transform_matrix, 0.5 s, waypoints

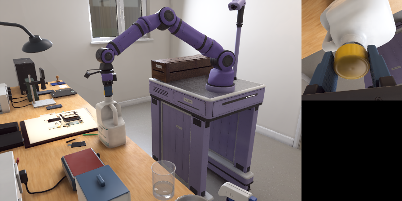R 129 -825 293, 0 1 -100, -95 31 0, 46. Camera 1232 -1251 634, -80 50 -32, 54 84 -2
matrix: -0.310 -0.951 0.004 0.129 -0.951 0.310 0.006 -0.825 -0.007 -0.002 -1.000 0.293; gripper: 0.046

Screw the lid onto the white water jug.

matrix: -0.311 -0.950 0.004 0.129 -0.950 0.311 0.005 -0.825 -0.006 -0.002 -1.000 0.285; gripper: 0.037
